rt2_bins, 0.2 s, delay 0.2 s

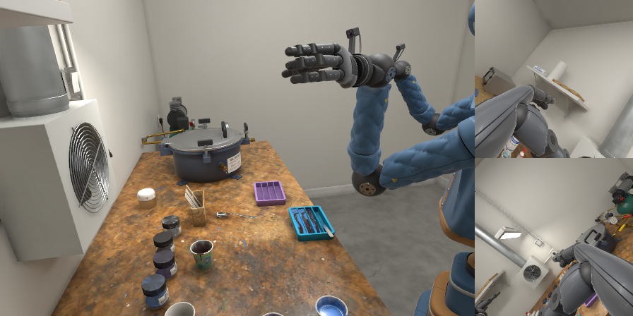R 448 -77 409, -16 99 -2, 99 16 -2, 96, tips 17 -13 122, 29 106 124, 6 107 125, -18 107 121. L 404 509 486, 80 59 -10, 55 -79 -29, 96, tips 17 13 122, 29 -106 123, 6 -107 125, -18 -107 121. Camera 117 1024 529, 60 -72 -35, -78 -62 -7

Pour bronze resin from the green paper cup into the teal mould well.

0 129 128 141 128 128 128 0 128 128 128 128 128 128 128 128 128 128 128 128 129 128 141 128 128 128 0 128 128 128 128 128 128 128 128 128 128 128 128
